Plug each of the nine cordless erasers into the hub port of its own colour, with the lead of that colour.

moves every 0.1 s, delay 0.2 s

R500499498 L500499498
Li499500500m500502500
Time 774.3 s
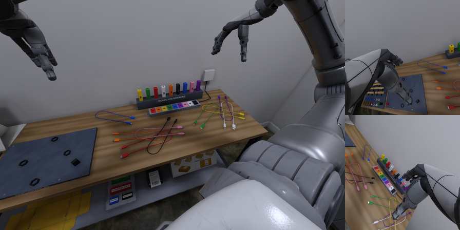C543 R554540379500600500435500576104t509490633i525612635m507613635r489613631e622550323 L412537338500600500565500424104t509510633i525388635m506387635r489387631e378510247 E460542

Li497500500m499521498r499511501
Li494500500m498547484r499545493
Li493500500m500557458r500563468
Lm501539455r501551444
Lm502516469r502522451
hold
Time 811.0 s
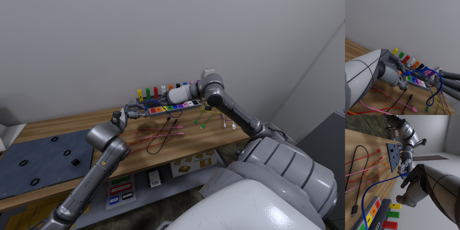C543 R488591366443563553422478442013t515530634i516572635m506546580r489544571e599610323 L467600363579534551554500416000t518459622i524439624m507451568r489453560e408625245 E460542

R472499490498488509500 Lt502484493
R473505497499492506500 Lt502484493
R477509502 Lt502484493
R482509504 Lt502484493
R488508504 Lt502484493
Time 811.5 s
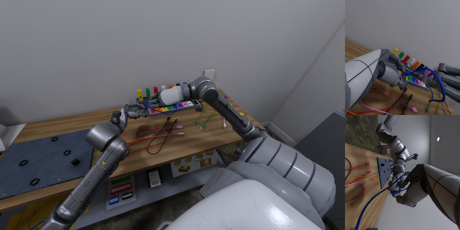C543 R474591361427556539437467430013t515530634i516572635m506546580r489544571e590615327 L467600363579534551554500416000t518459622i524439624m507451568r489453560e408625245 E460542

R491506503500500500500 Lt502484493
Lt502484493
R498500500m500501500 Lt502484493
Lt502484493
Lt502484493
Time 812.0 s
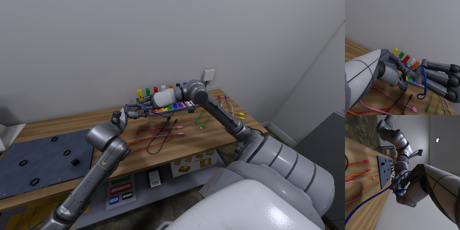C543 R470594363427556539437467430014t515530634i516572635m507547580r489544571e587616328 L467600363579534551554500416000t518459622i524439624m507451568r489453560e408625245 E460542

R500499498501500500500 Lt502484493
R499499497505502500500 Lt502484493
R499499497510504500500 Lt502484493
R499499496512505500500 Lt502484493
R499499495513505500500 Lt502484493
R498499496513505500500e501503495 Lt502484493
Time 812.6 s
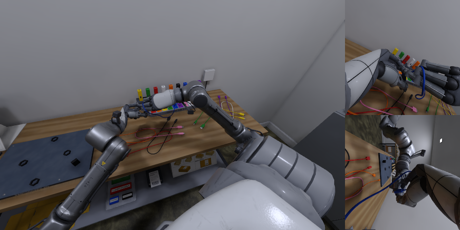C543 R470593363429550550433476429014t515530634i516572635m507547580r489544571e587618326 L467600363579534551554500416000t518459622i524439624m507451568r489453560e408625245 E460542

R498498498512506499500e529466510 Lt502484493
R498498500511506500500e552421526 Lt502484493
R500499496510503500500e549406528 Lt502484493
R501501493508501500500e526438516 Lt502484493
R500500494505501500500e509474506 Lt502484493
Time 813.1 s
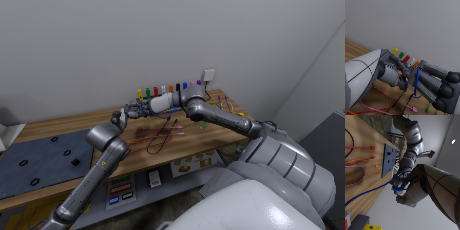C543 R469593363434540564427489432014t515530634i516572635m507547580r489544571e602595333 L467600363579534551554500416000t518459622i525439624m507451568r489453560e408625245 E460542

Re501495502 Lt502484493
Lt502484493
Lt502484493
Lt502484493
R499498497501499500500t501504500i500497500 Lt502484493
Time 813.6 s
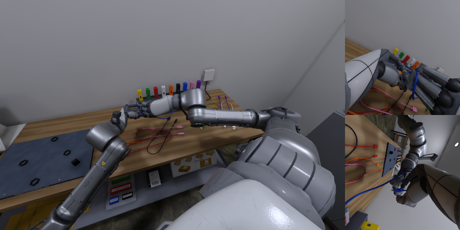C543 R469593362435538566427492432014t515530634i516572635m507547580r489544571e604589334 L467600363579534551554501416000t518459622i525439624m507451568r489453560e408625245 E460542

R498497496501499501500 Lt502484493
Ri500496500e499499501 Lt502484493
R499498497t500503500i500496500 Lt502484493
Rt500503500i500496500 Lt502484493
Rt500503500i500496500 Lt502484493
Rt500503500i500496500 Lt502484493
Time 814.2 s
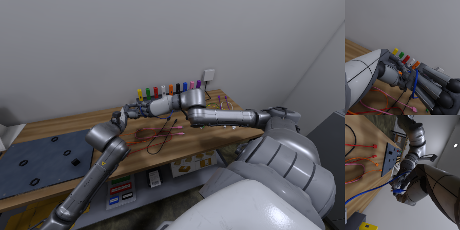C543 R469593361434536566428492432005t516535634i517567635m507547580r489544571e604589334 L467600363579534551554501416000t518459622i525439624m507451568r489453560e408625245 E460542

Rt500503500i500496500 Lt502484493
Rt501503500i501495500 Lt502484493
Rt501503501i500501500 Lt502484493
Rt500502500i501496499 Lt502484494
Rt501511497i502487496m500500498r500500498 Lt502484494
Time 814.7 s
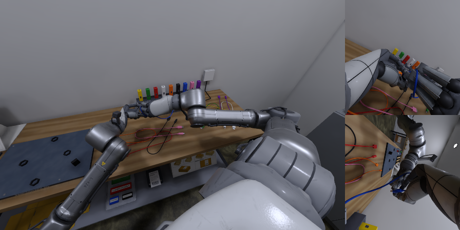C543 R469593361434536566428492432001t517538634i517564636m506547580r489544571e604589334 L467600363579534551554501416000t518459622i525439624m507451568r489453560e408625245 E460542

Rt502519492i504478492m500500496r500500497 Lt502484493
Rt503525489i505473488r500500497 Lt502484493
Rt503525489m500500497r500500497 Lt502483493
Rt502525490m500500497r500500497 Lt502483493
R500499498t503525490m500500497r500500497 Lt502483493
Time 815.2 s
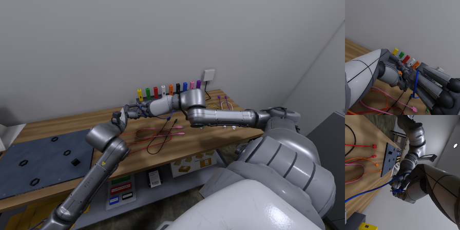C543 R468593361434536566428492432000t517540634i518560635m506547576r489544568e604589334 L467600363579534551554501416000t518459623i525439624m507451568r489453560e408625245 E460542

Rt503525490m500500497r500501497 Lt502483493
Rt503525490m500500497r500501497 Lt502483493
Rt503525490 Lt502483493
Rt502519493i503482493m501500500r500499500 Lt502483493
Rt500505498i501497498m500499504r500499505 Lt502483493
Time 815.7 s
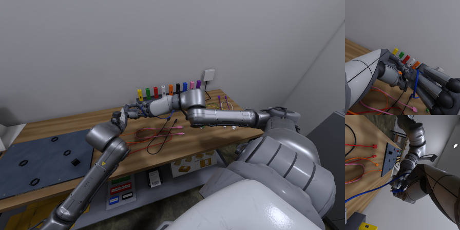C543 R468593361434536566428492432000t517539634i517560635m507547571r489545563e604589334 L467600363579534551554501416000t518459623i525439624m507451568r489453560e408625245 E460542

Rt499494500i499508500m500500508r500499506 Lt502483493
Rt499492500i499510500r500499506 Lt502486494i497513493
Rt499492500i499510500m500501506r500500504 Lt502484493i497514492
Rt499496500i499508500m500501504 Lt502483493i499515491
Rt500499500m499501503 Lt502483493
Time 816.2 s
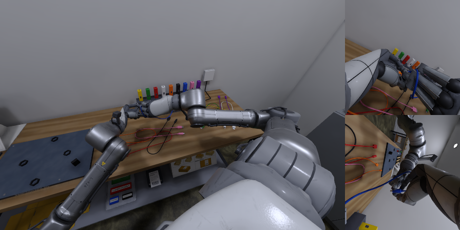C543 R469593361434536566428492432010t515532634i517569635m507547579r489543570e604589334 L467600363579534551554501416000t518459623i520439624m507451568r489453560e408625245 E460542

Lt502483493
Ri500500501 Lt501488495i499511494
Ri500497500m500499499 Lt500492497i497507497m500500499
Rm500499498 Lt500492497
Ri500497500 Lt500492496i500507496
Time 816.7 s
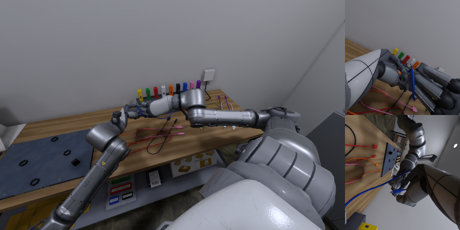C543 R469593361434536566428492432013t515531634i516572635m506547581r489543571e604589334 L467600363579534551554500416000t518458623i519439624m507451567r489453560e408625245 E460542

Lt500492497
Rt500501500i500499500 Lt500493498i501506497m500500501
Lt500492497i501508497
Lt501490496i502509496
Lt501489495i502511494
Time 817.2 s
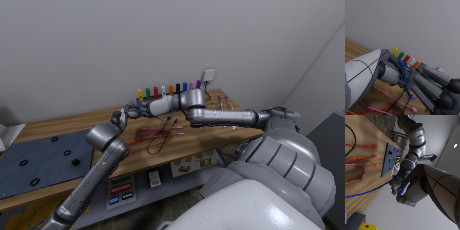C543 R469593361434536566428492432011t515531634i517570635m506547580r489543571e604589334 L467600363579534551554500416000t519454621i520442622m507451567r489453560e408625245 E460542

Lt501487494i502513493
Lt501488494
Lt501495498i500506497m500499497r499499498
Lt500501500i495498500
Lt500501500i495498500m500501501r500501501
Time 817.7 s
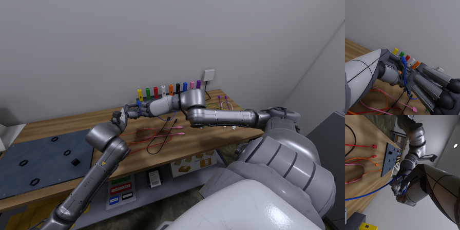C543 R469593361434536566428492432010t515532634i517570635m506547580r489543571e604589334 L467600363579534551554500416000t519454621i523443623m507450566r489452559e408625245 E460542

Lt500501500m500502505r500502503
Lm500502506r500502505
Lt500497499i500503499m500501505r500501504
Rt500499500i500501500 Lt501493497i501507496
R497502500t500498500i500502500 L497502500t501496498i501504497m500500502r500501502
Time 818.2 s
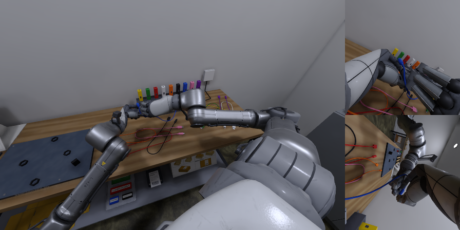C543 R469593361434536566428492432010t515532634i517570635m506547580r489543571e604589334 L467600363579534551554500416000t519455621i520442623m507453572r489455564e408625245 E460542

R493507502 L493507502t499505500i499496500m500501503r500501504
R488514505i499501500 L487514505t498513501i499488501m500500506r500501506
R483519508 L483519507t497514502i498488502r500501505
R477526511 L477526511
R472532513 L471533514m500500502
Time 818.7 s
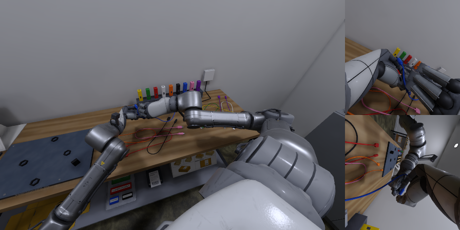C543 R463599364434536566428492432013t515530634i516571635m506547580r489543571e599595336 L462606366579534550554500416009t517467622i519431623m507453578r489457570e407625243 E460542

R472533513 L471533513t500501500
R476528511 L475528511
R483520507 L482520507t500499500
R488514504 L487514505
R493507502 L491506501
